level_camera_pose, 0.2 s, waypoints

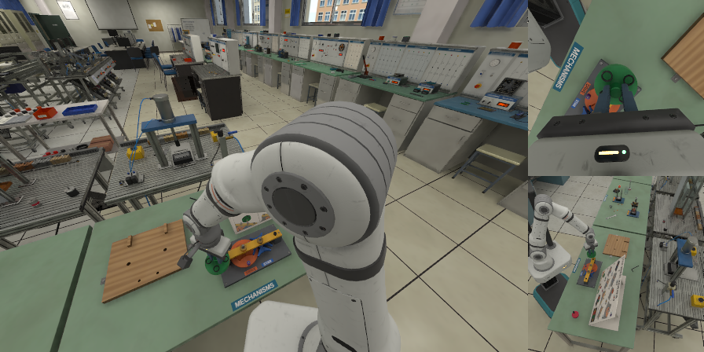R -158 590 269, -1 100 0, -93 -1 38, 20. Base. Camera 715, 0 65 76, 100 0 0
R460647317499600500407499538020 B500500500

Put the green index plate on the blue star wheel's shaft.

R472645325500600500402500521000
